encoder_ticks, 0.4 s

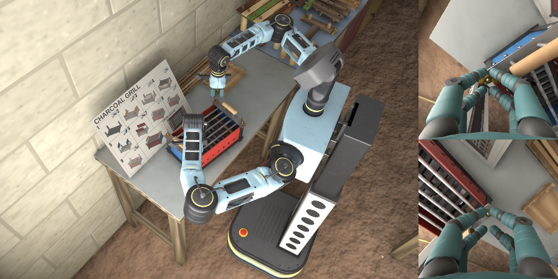R joints 99 36 -93 104 -83 90 -50, 449 -101 965, 0 0 -100, 47 -88 0, 3, tips 19 -10 131, 19 10 131, -19 10 131, -19 -9 131. L joints 107 61 -105 125 -83 86 7, 389 207 944, 0 0 -100, 56 -83 0, 2, tips 19 9 131, 19 -9 131, -19 -10 131, -19 10 131. Torso joints 660. Base. Camera 27 850 2157, 24 -51 -83, -89 -46 3
3173,2454,985,3230,1108,3072,1475,3,19,-10,131,19,10,131,-19,10,131,-19,-9,131,3265,2741,854,3470,1098,3021,2125,2,19,9,131,19,-9,131,-19,-10,131,-19,10,131,660,0,0,2048

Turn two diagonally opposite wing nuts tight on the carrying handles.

3150,2454,972,3233,1084,3052,1428,3,19,-9,131,19,11,131,-19,10,131,-19,-10,131,3266,2742,854,3470,1098,3021,2125,3,19,9,131,19,-10,131,-19,-10,131,-19,10,131,660,0,0,2048
